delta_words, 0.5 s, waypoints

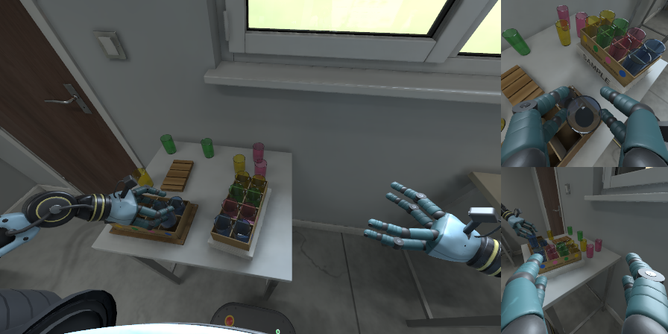R 297 364 196, -69 22 69, 71 2 70, 112, tips 19 -66 131, 19 66 131, -19 66 131, -19 -66 131. L -253 468 263, 57 71 42, 59 0 -80, 42, tips 19 29 131, 19 -29 131, -19 -31 131, -19 30 131. Base. Camera 629, 0 75 66, 100 0 0

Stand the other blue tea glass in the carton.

R right 0 tipaway 0 L left 2 down 30 away 1 tipaway 0 open 1t500500500i500500500m500516496r500487497 B500500500
